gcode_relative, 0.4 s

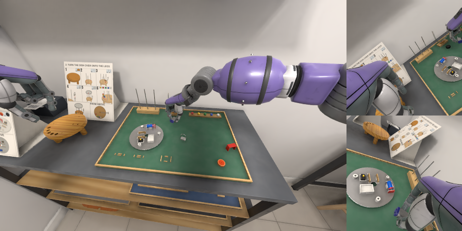R 577 -3 93, -1 1 -100, 62 79 0, 5, tips 15 33 124, 16 62 125, 6 45 62, -10 42 56. L 421 332 250, 1 0 -100, -99 15 0, 16, tips 15 -25 124, 15 -69 126, 7 -44 74, -10 -40 66. Base. Head 0 39. Camera 186 0 427, 78 0 -63, 0 -100 0

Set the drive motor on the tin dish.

T1 G91 G1 X-38.5 Y73.5 Z-14.5 A0.9 B-0.4 C31.8 S0.0
